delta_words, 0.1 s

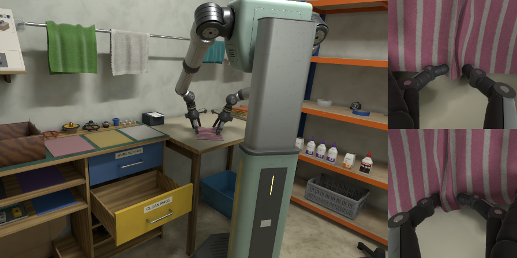R 187 510 1644, -32 95 -1, 1 2 100, 23, tips 0 -26 143, 23 96 135, 0 14 142, -23 97 133. L 52 510 1647, 29 96 -1, 0 -1 -100, 19, tips 0 24 143, 23 -96 135, 0 -13 142, -23 -92 138. Base. Camera 1286, 2 29 96, 100 -6 0

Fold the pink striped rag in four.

R right 1 down 3 away 1 tipaway 0 close 16t500509498i500494504m500494500r500494505 L down 2 tipaway 0 close 11t500494499i500507505m500505499r500502501 B500500500
